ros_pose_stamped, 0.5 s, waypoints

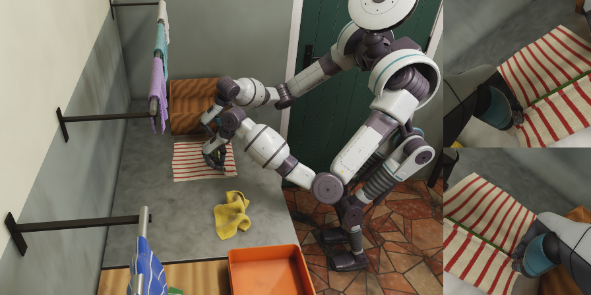R 763 -85 854, -22 0 -97, 97 0 -22, 0, tips 18 49 153, 27 64 155, 5 63 154. L 765 126 853, -24 0 -97, -97 -1 24, 0, tips 20 -47 154, 26 -64 155, 5 -60 154. Base. Camera 867 1406 1913, -7 -79 -60, -100 9 -1
right_pose: {position: {x: 0.7629, y: -0.0851, z: 0.8545}, orientation: {x: -0.701, y: -0.704, z: 0.080, w: 0.078}}
right_gripper: {position: 0.0000}
right_thumb: {thumb_x: 0.0180, thumb_y: 0.0490, thumb_z: 0.1529}
right_index: {index_x: 0.0271, index_y: 0.0640, index_z: 0.1551}
right_middle: {middle_x: 0.0048, middle_y: 0.0626, middle_z: 0.1544}
left_pose: {position: {x: 0.7654, y: 0.1256, z: 0.8531}, orientation: {x: 0.706, y: -0.698, z: -0.085, w: 0.086}}
left_gripper: {position: 0.0000}
left_thumb: {thumb_x: 0.0204, thumb_y: -0.0467, thumb_z: 0.1540}
left_index: {index_x: 0.0260, index_y: -0.0639, index_z: 0.1548}
left_middle: {middle_x: 0.0055, middle_y: -0.0597, middle_z: 0.1542}
base: {forward: 0.0000, left: 0.0000, turn_left: 0.000}

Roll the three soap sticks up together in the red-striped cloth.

right_pose: {position: {x: 0.7782, y: -0.0860, z: 0.8466}, orientation: {x: -0.698, y: -0.701, z: 0.107, w: 0.105}}
right_thumb: {thumb_x: 0.0243, thumb_y: 0.0733, thumb_z: 0.1439}
right_index: {index_x: 0.0285, index_y: 0.0446, index_z: 0.1477}
right_middle: {middle_x: 0.0062, middle_y: 0.0547, middle_z: 0.1507}
left_pose: {position: {x: 0.7797, y: 0.1272, z: 0.8451}, orientation: {x: 0.702, y: -0.695, z: -0.111, w: 0.112}}
left_thumb: {thumb_x: 0.0237, thumb_y: -0.0740, thumb_z: 0.1434}
left_index: {index_x: 0.0290, index_y: -0.0441, index_z: 0.1477}
left_middle: {middle_x: 0.0066, middle_y: -0.0524, middle_z: 0.1504}
base: {forward: 0.0000, left: 0.0001, turn_left: 0.000}
